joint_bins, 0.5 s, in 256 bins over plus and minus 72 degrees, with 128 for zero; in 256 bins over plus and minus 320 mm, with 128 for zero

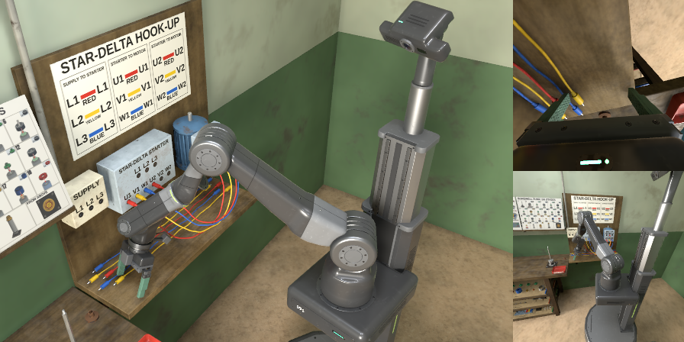R joints 56 62 67 27 39 -70, 421 -528 761, 37 -3 -93, 9 100 0, 110. Torso joints 437. Base. Camera 939 465 1903, -60 -56 -57, -68 73 0

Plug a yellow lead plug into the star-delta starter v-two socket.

128 129 128 128 127 129 161 128 128 128 128
